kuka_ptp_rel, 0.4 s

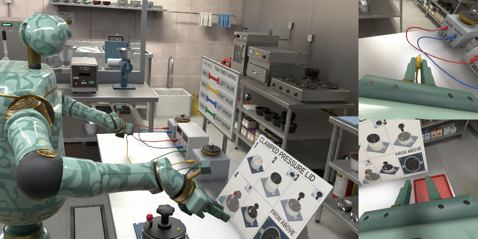R joints 114 86 -123 115 48 -38 -111, 536 -441 192, 83 1 -56, 0 -100 -1, 34. L joints 14 65 -32 116 31 -108 -47, 445 512 81, 50 72 -49, 82 -57 0, 13. Torso joints 353. Base. Camera 155 -1247 708, 28 91 -29, 96 -27 7

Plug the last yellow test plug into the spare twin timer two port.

L: PTP_REL {A1 5.92, A2 2.39, A3 -4.97, A4 -1.64, A5 -6.53, A6 19.41, A7 -14.88}
L: GRIP(0.5)
